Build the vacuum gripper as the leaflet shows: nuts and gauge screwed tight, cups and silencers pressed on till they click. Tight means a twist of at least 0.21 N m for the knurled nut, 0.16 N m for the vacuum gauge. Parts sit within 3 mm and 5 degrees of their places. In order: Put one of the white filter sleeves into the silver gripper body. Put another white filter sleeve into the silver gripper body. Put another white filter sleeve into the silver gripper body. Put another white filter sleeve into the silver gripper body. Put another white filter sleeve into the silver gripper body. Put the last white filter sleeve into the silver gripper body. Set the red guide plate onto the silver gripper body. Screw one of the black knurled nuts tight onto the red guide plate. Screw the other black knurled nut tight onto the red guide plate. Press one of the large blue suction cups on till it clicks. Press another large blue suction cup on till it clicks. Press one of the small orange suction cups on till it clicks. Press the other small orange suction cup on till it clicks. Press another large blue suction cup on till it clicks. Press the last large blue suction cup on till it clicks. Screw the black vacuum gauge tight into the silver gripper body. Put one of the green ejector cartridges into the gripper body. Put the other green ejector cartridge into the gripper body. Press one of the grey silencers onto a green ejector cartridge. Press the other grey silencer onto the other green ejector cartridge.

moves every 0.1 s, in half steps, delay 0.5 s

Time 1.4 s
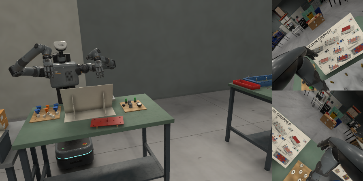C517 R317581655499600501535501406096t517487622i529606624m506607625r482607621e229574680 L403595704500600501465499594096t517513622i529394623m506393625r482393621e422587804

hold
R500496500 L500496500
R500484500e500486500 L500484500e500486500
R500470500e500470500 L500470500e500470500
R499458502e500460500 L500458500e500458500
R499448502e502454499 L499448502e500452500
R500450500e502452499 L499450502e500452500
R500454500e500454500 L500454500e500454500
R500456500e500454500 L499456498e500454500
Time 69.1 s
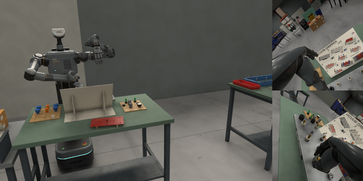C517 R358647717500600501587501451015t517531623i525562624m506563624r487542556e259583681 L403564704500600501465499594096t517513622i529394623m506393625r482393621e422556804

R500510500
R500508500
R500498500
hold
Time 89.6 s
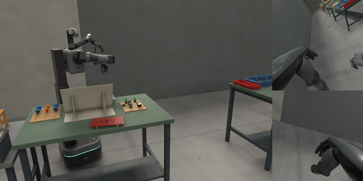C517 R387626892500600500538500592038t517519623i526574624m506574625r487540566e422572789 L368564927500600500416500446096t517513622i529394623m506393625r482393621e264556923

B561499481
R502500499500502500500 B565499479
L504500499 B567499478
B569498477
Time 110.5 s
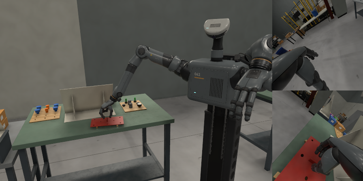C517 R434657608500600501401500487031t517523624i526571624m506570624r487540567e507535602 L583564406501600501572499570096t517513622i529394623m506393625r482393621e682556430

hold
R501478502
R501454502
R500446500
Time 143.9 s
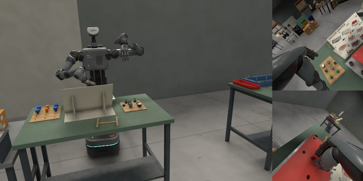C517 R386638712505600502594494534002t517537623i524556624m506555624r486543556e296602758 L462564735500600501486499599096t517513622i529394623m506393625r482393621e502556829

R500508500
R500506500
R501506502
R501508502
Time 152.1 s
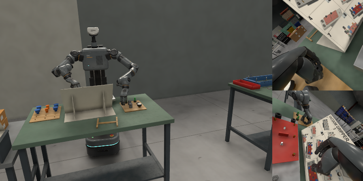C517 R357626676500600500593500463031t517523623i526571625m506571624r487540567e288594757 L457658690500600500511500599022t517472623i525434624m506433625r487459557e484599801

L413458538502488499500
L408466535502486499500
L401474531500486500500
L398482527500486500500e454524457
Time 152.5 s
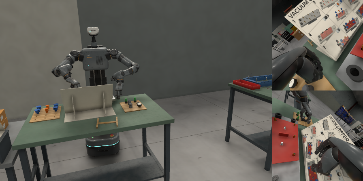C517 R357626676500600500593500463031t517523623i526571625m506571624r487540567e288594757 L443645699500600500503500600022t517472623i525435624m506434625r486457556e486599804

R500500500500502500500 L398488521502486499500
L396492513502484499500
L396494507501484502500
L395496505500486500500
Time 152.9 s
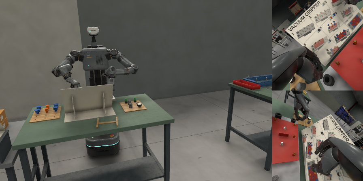C517 R357626676500600500593500463031t517523623i526571625m506571624r487540567e288594757 L426638706500600500494501600021t517472623i525435624m506434624r486457556e482602802

L400498500500488500500e421506450
L411498494500488500500
L425502493500490500500
L437506491500492500500
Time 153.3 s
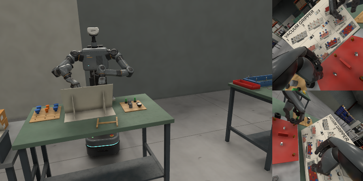C517 R357626676500600500593500463031t517523623i526571625m506571624r487540567e288594757 L400635710500600500481500598021t517472623i525435624m506434624r486457556e466609789

L452512493500494500500
L470518496
L487518498t500491498i500503499m500506498
L498508499499500502500t500493498i500502499
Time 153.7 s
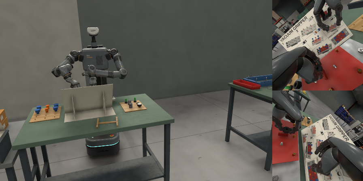C517 R357626676500600500593500463031t517523623i526571625m506571624r487540567e288594757 L383635709500600500473500596021t517472623i525435624m506434624r486457556e453610781

hold
Lt500492498
L500500500i500502500m500505498
L498500501
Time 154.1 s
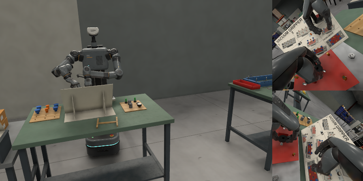C517 R357626676500600500593500463031t517523623i526571625m506571624r487540567e288594757 L374638708501600500469500595021t517472623i525435624m506434624r486457556e442610777

L494500500
L494502500
L496506501
L498510501
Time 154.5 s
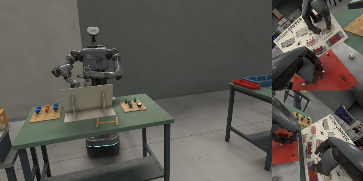C517 R357626676500600500593500463031t517523623i526571625m506571624r487540567e288594757 L374639708500600500469500595022t517472623i525435624m506434624r486457556e442610777

L500512500
L500510500
L501510502
L501510502
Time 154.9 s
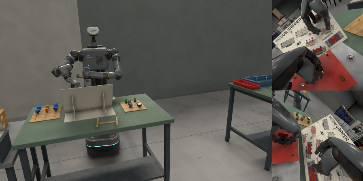C517 R357626676500600500593500463031t517523623i526571625m506571624r487540567e288594757 L373640708500600500469500595022t517472623i525435624m506434624r486457556e442611777

L500510500
L500508500500498500500
hold
L500500500500500500500t500489497i500503499m500507498
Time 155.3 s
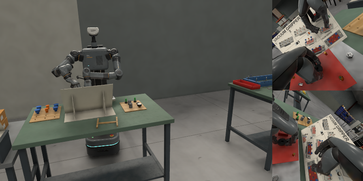C517 R357626676500600500593500463031t517523623i526571625m506571624r487540567e288594757 L372642708500600500469500595022t517472623i525435624m506434624r486457556e442611778

hold
hold
hold
hold
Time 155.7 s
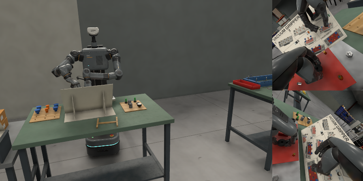C517 R357626676500600500593500463031t517523623i526571625m506571624r487540567e288594757 L372643708500600500468500595022t516472623i525435624m506434624r486457556e441611778

hold
L500500500500538500500t501493499i500502500m500506499
L500500500500572500500
L502500499500554500500t501491498m500506498
Lt501489498i500503500
Lt500488497i500504499m500506498
L499500498500500500500m500506498
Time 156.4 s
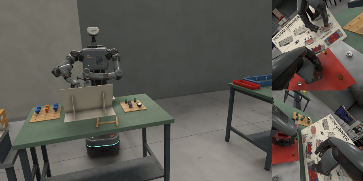C517 R357626676500600500593500463031t517523623i526571625m506571624r487540567e288594757 L372643708500600500472500596021t516472623i525435624m506434625r486457556e444611778

L498500501t500490497i500503499m500505498
L493500510t500497499i500501500m500502499
L483502521t500501500i500499500m500499500
L469502523t500503501i500499500
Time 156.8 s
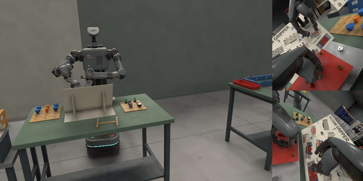C517 R358626676500600500593500463031t517523623i526571625m506571624r487540567e288594757 L373643708500600500503500600022t518472623i525435624m506434625r486457556e450610779

L466502518t501504501i500499500m500502499
L483500486t500504500i500497500m500505498e485488484
L506500455502500499500
L522500462i500498500r500501501
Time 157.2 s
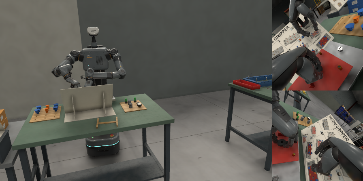C517 R358626676500600500593500463031t517523623i526571625m506571624r487540567e288594757 L372643708500600499502501600022t517471623i525434625m506433625r486457556e450610779

L525502493i500498500m500499500r500501505
L528500502i500499500m500499500r500501505
L531500499t496499500r500501504
R504500501 L533502492t495497500
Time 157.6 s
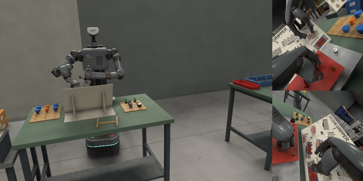C517 R357626676500600500593500463031t517523623i526571625m506571624r487540567e288594757 L368643708500600500503500600028t517475624i525432625m506430625r486457556e447608777

L533502491t495494499
R503502497 L528502517t496492499
L520500546t498491499
R496498501 L495500539t500497500r500501502
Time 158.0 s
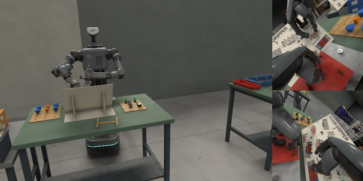C517 R357626676500600500593500462031t517523623i526571625m506571624r487540567e288594757 L372643706500600500503500600034t521480624i526430625m506430625r487458561e450609778

L474500512t502501500r500501503
L457500502e472496481
L447500505i499507499
L451500510i499508499
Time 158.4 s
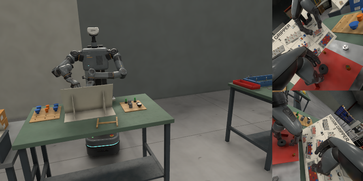C517 R358626676500600500593500463031t517523623i526571625m506571624r487540567e288594757 L378643706500600500503500600032t515478624i526430625m506430624r487459561e454609780

R497498503 L459500510i499507499
L482500482i500501500m500507499
R501498502 L507498452i500499500m500508498
R504500499 L522498462i500497500m500504499
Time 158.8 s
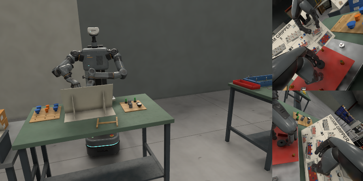C517 R358626676500600500593500463031t517523623i526571625m506571624r487540567e288594757 L374643710500600500502500600033t517476623i526425625m506429625r487460564e451610780

L525502493m500501500r500500501
L528502502m500499500
R504498501 L532502501t496498500r500500501
L533502492t495496499m500499500
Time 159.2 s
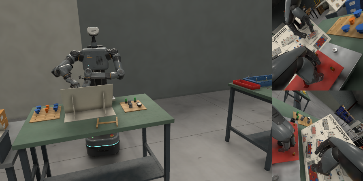C517 R357626676500600500593500463031t517523623i526571625m506571624r487540567e288594757 L367643709501600500503500600030t517476623i525433624m506428625r487460564e446610778

L533502491t495494499
L528502517t496491499e531500514
L518502547
R497498503 L495500539t501498500r500500501
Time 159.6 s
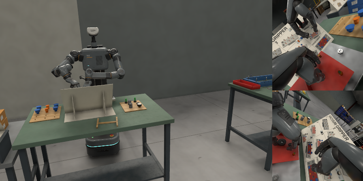C517 R357626676500600500593500462031t517523623i526571625m506571624r487540567e288594757 L372643706500600500503500600034t520480624i526430624m506431624r487460565e450609778

L474498512t502501500
L456500500t502502500i500505500
R496502499 L447502503i499507499
L451500510i499509499
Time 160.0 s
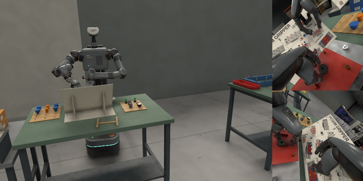C517 R358626676500600500593500463031t517523623i526571625m506571624r487540567e288594757 L378643706500600500503500600031t515477623i526430624m506430624r487460565e454609780

L460498512
L484500482i500501500m500507498
L507500452i500498500m500508498
R502500499 L522500462
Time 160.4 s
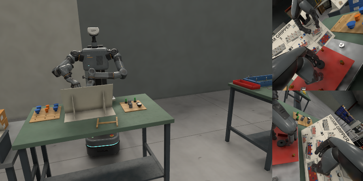C517 R358626676500600500593500463031t517523623i526571625m506571624r487540567e288594757 L374643710500600500502500600032t516476623i526425625m506429625r487460566e450610780

L524500491m500500501
L528500502e525498507
R504498501 L532502501t496498500e527496507
L533502492t495496500m500499500
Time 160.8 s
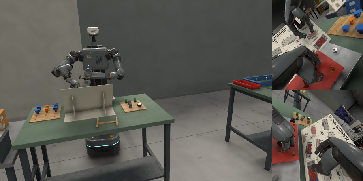C517 R357626676500600500593500463031t517523623i526571625m506571624r487540567e288594757 L368643708501600500503500600029t517476623i525432624m506429624r487460566e446609777

L533502491
R501502498 L528502517t496491499
L518502547t498492499
R497498503 L495500539t501498500
